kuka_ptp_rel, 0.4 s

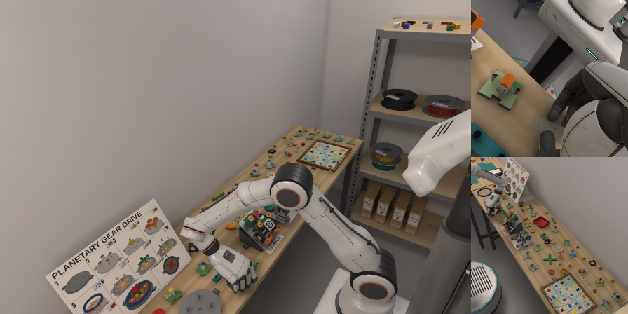R joints -17 35 98 -29 102 152, 472 116 -1, -1 -1 -100, -98 -21 1, 6, tips 24 47 155, 25 87 157, 8 62 105, -14 57 94, -30 55 85. Torso joints 504. Base. Camera 0 631 1004, 54 -65 -54, -80 -60 -8

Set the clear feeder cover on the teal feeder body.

PTP_REL {A1 -0.01, A2 -0.01, A3 -0.01, A4 -0.03, A5 0.05, A6 -0.01}
GRIP(0.0)
SET_thumb({thumb_x 0.0, thumb_y 4.4, thumb_z -1.6})
SET_index({index_x 1.0, index_y -4.3, index_z -2.5})
SET_middle({middle_x 0.3, middle_y -0.2, middle_z -8.3})
SET_ring({ring_x 0.1, ring_y 0.5, ring_z -6.1})
SET_little({little_x 0.6, little_y 1.3, little_z -5.6})
